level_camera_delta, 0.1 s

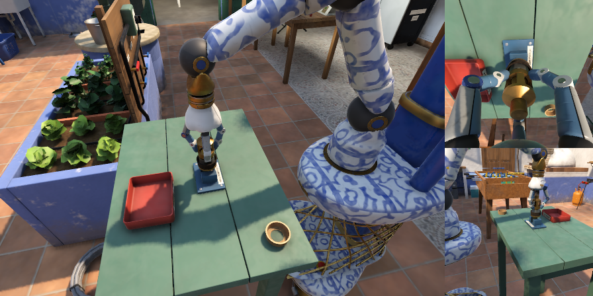R -55 432 470, 0 100 0, 94 0 -35, 37, tips 0 -26 146, 23 13 146, -23 13 145. Base. Camera 1359, -2 67 74, 100 2 0

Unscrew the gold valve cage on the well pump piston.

R500499500500455500485t500526487i474480483m529483482 B500500500
